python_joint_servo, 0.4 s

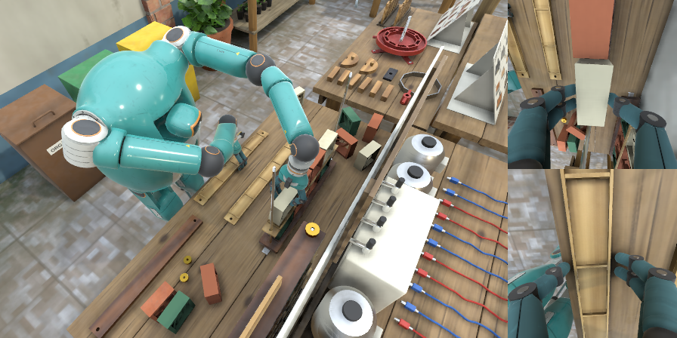R joints 81 -9 -99 81 -112 71 -56, 213 173 19, 3 -1 -100, 98 -21 3, 65, tips 0 -42 145, 12 41 146, -12 41 147. L joints 103 16 -92 48 -64 80 36, 520 -52 242, -13 -9 -99, 97 -23 -11, 38, tips 0 28 145, 12 -27 147, -12 -27 146. Torso joints 486. Base. Camera 636 -539 1049, -25 55 -80, 92 39 -3
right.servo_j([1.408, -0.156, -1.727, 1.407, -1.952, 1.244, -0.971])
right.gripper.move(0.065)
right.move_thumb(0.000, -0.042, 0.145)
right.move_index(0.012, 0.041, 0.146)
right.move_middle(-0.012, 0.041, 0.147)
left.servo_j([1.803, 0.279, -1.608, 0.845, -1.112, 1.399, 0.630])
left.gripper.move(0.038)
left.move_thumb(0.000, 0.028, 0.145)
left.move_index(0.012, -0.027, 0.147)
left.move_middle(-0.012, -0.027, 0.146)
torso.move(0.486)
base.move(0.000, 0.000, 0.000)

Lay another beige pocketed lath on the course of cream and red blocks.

right.servo_j([1.407, -0.157, -1.727, 1.406, -1.952, 1.243, -0.970])
left.servo_j([1.788, 0.272, -1.609, 0.831, -1.111, 1.393, 0.626])
left.gripper.move(0.023)
left.move_thumb(0.000, 0.005, 0.137)
left.move_index(0.012, -0.010, 0.142)
left.move_middle(-0.012, -0.010, 0.141)
